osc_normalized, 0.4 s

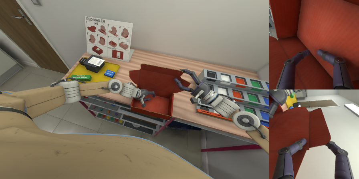R 472 -99 1125, 51 86 2, 8 -7 99, 45, tips 0 -31 146, 0 31 147. L 431 11 904, 38 -56 -73, -41 61 -68, 19, tips 0 16 144, 0 -19 146. Base. Head 17 57. Camera 76 20 1531, 52 16 -84, 29 -96 0

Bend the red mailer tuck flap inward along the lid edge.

[0.113, 0.000, -0.079, -0.310, -0.224, 0.024, 0.30, 0.000, 0.000, 0.000, 0.000, 0.000, 0.000, 0.000, 0.000, 0.000, 0.000, 0.000, 0.000, 0.06, 0.000, 0.000, 0.000, 0.000, 0.000, 0.000, 0.000, 0.000, 0.000, 0.000, 0.000]
